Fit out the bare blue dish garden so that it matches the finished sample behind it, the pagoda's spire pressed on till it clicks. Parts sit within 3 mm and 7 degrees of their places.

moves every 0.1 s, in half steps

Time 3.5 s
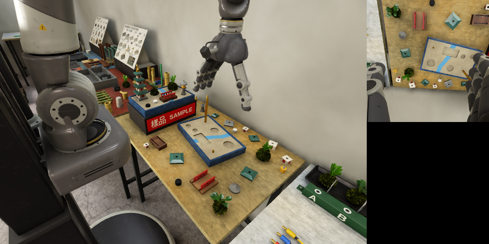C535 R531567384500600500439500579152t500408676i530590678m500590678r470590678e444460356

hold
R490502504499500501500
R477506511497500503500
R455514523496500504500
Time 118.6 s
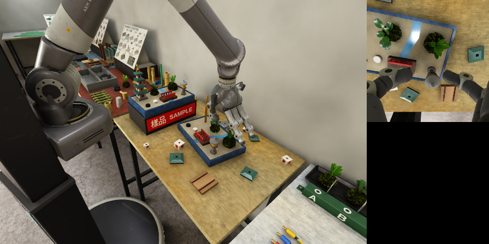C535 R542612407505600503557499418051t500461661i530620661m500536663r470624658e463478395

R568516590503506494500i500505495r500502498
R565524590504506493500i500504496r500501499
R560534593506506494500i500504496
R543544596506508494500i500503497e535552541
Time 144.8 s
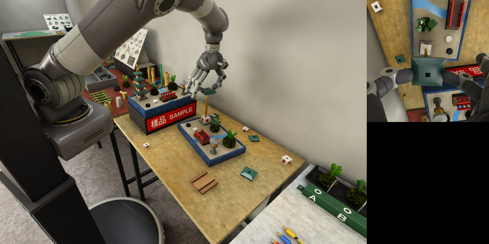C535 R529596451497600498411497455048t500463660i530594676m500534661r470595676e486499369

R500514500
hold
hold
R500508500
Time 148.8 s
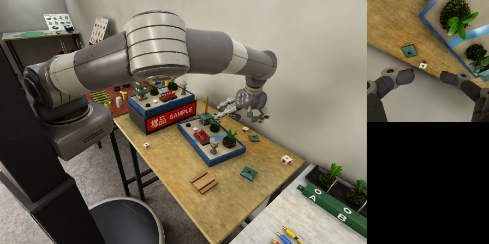C535 R571616418512595528407500538041t500466657i530625657m500530660r470624657e489523336

R592518433486554503500t500502500e520502540
R592526433486554503500e526516545
R592534433486552506500e531532554
R588540438487550507500
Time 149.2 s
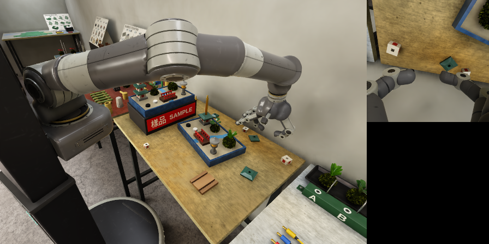C535 R591622402515598513430501571039t500467657i530625657m500530660r470624657e495527346

R576546446489544506500
R566546453490538504500
R556550460493532504500
R545556469494526503500
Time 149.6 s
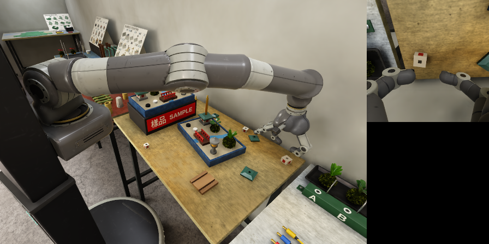C535 R605632391513599504453503588039t500467657i530625657m500530660r470624657e503541360

R532558479496518501500
R516544490497508500500
R506528497
R501512499499500499500
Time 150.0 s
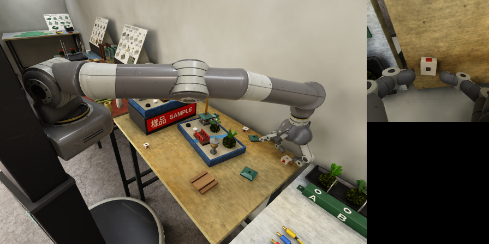C535 R608640389512599502458504591039t500467657i530625657m500530660r470624657e505551368

hold
hold
hold
R499512501
R499524504
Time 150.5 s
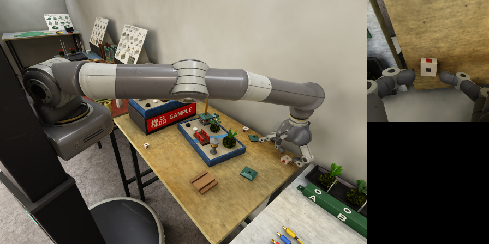C535 R608641389513599501458504591039t500467657i530625657m500530660r470624657e505552368

R500524503
R500516500t500504500m500496500
Rt500512500m500488500
R500504500
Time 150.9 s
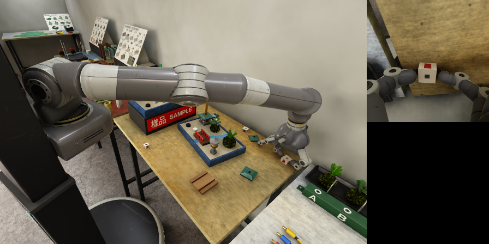C535 R608645389513599501458504591031t500471658i530625657m500525660r470624657e505555369

Rt500501500m500498499r500499501
Rt500499499i500496503m500497497r500494505
Rt500500498i500492506r500493506
Rt500503499i500493506m500494498r500492506
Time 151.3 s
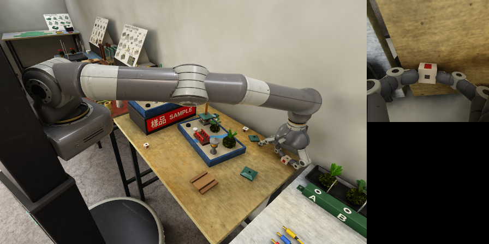C535 R608645389513599501458504591026t500473657i530620661m500523659r470620661e505555369

Ri500492506m500495499r500492506
Rt500504499i500492506r500492506
R500498500i500492506m500495498r500492505
R500488500i500492506r500492505
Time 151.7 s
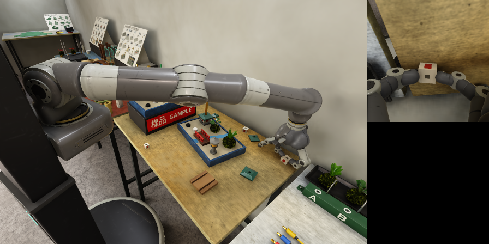C535 R608645389512599502458503591025t500474658i530616664m500522660r470610668e505555369

R497472500i500492505m500494498r500492505
R486448503499506499500i500492505r500492505e496450467
R470428504499512499500i500492505r500492504e491426452
R451432510500520500500i500492505r500493503
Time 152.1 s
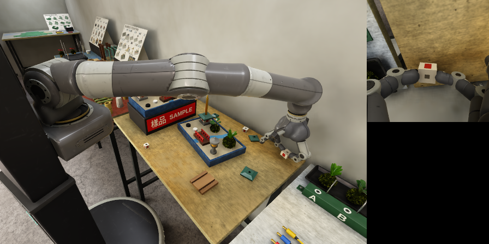C535 R605635390513599500462505593025t500474658i530606671m500522660r470600674e503544362

R435450514500526500500i500493504r500495502
R428460519499530501500
R415458528500536503500
R401454540500544503500e465418479
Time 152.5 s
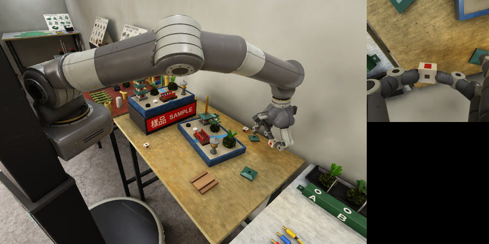C535 R589625394513599497485505599025t500474658i530599675m500522660r470596676e497524353

R397452553500550503500i500498501r500499501e466424494
R401452565500552503500e469428517
R408452578500552503500e475436534
R411450586500552503500e479446544
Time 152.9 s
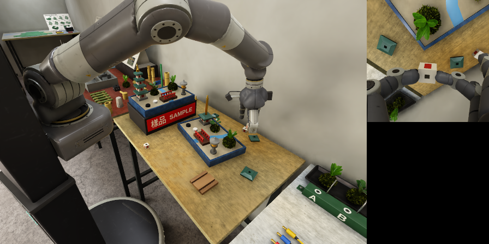C535 R567614408511599492524505597025t500474658i530598676m500522660r470595676e489508355

R415450591500552503500e480454551
R420450592500552503500e482460555
R421448591500552503500e483464557
R422448589500552503500e483468557
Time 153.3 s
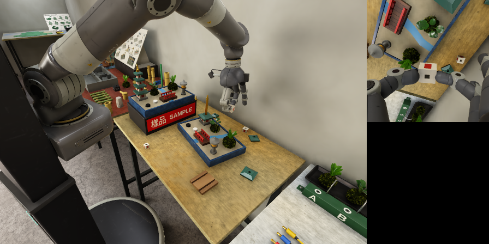C535 R549603428507599488560506579025t500474658i530597676m500522660r470595676e485498367

R424450588500550503500e483474554
R425454584500548503500e483478551
R437472569500542503500e489486542
R449492554500532503500e497498534
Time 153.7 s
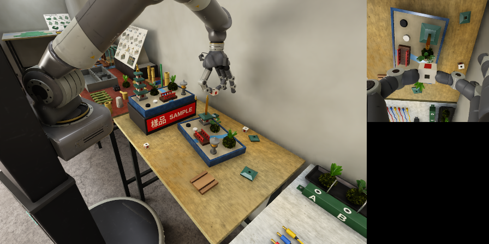C535 R533594446501599486585506552025t500474658i530597676m500522660r470595676e481492378

R470512533500520503500e506506520
R487524516500508500500e510510510
R497520503500502500500
hold
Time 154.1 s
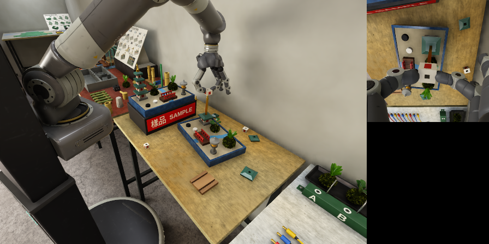C535 R529597451499599486590507544025t500474658i530597676m500522660r470595676e483494381

hold
R500508500
R500518500
R500522500
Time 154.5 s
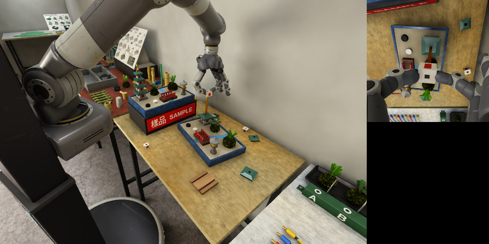C535 R529599451499599486589507544025t500474658i530597676m500522660r470595676e483495381

R500522500
R500530500
R500540500
R500558500
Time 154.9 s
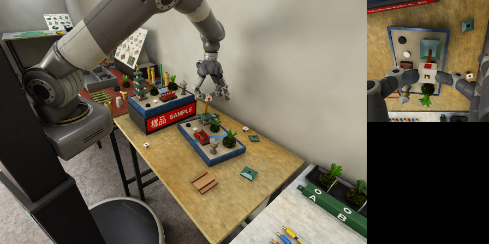C535 R529606451499599486589507544025t500474658i530597676m500522660r470595676e486498382

R500574500e527540504
R500576500e528542503
R500568500e523536506
R499546499
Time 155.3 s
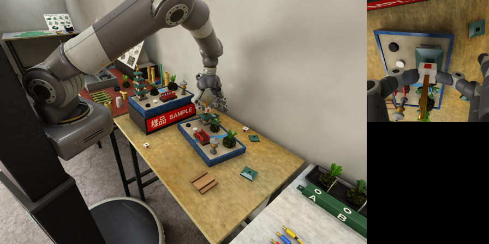C535 R529622451499599486589508544025t500474658i530597676m500522660r470595676e491506383

R499526499m500496499
R500510500t500501500m500499500
R500504500t500499500m500501500
Rt500498500m500502500
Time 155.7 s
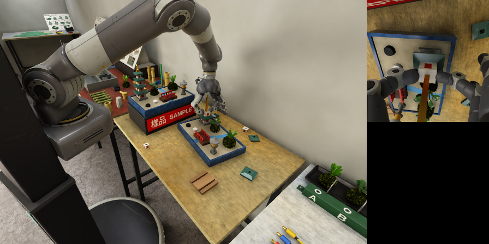C535 R529626451499599486589507544027t500473658i530597676m500523660r470595676e492508384

Rt500496500m500503500
Rt500495500m500504500
R500500500i500513492m500505500r500514492
Ri500516490r500520488
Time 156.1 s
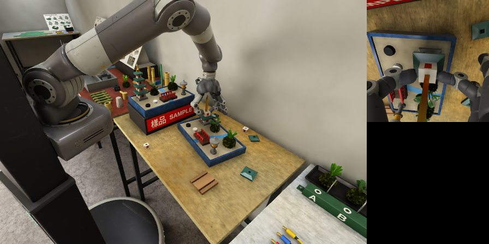C535 R529626451499599486589507544035t500469658i530600674m500527660r470598675e492508384

Ri500516490r500520488
Ri500515489r500514490
R500486497t500493503i500512491m500507503r500510492
R503470492r500507494
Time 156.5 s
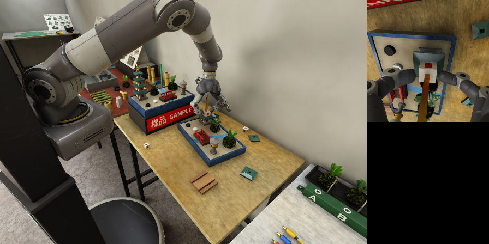C535 R529625451499599486589507544041t500466658i530621661m500531661r470620661e492507384

R514458472i500504497
R525452446i500501499
R537458421501498501500m500501500r500501499e484474442
R545470404e487482434
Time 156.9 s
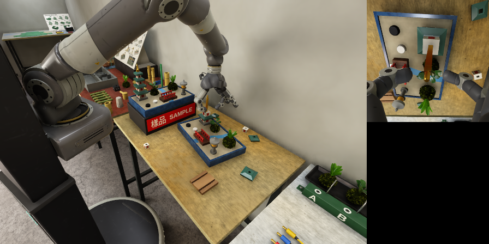C535 R534615439499599487589507545051t500461661i530623659m500536663r470624657e488501375

R549482394500496500500i500502498e487488434
R551488392501492501500e486492435
R549494394503490500500i500503497e487498434
R551502392504488499500
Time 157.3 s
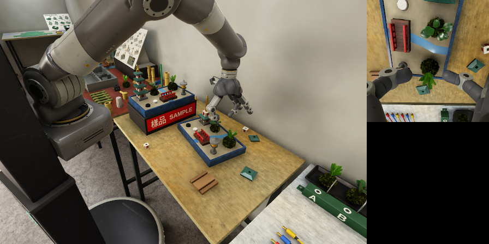C535 R545612416500599488586506550052t500461661i530622659m500536663r470624657e485499360

R549516394506482500500
R548526395506480500500
R548540398507478501500e503536435
R546548402507476501500e507548436
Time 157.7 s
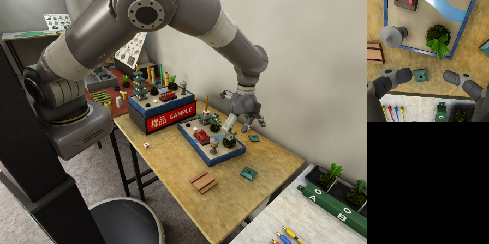C535 R555618392500600494578504563052t500461661i530622659m500536663r470624657e484504346

R542560409507478501500e510554445
R538570419507478501500e511560452
R528572441506482500500e514558463
R518568459503490500500
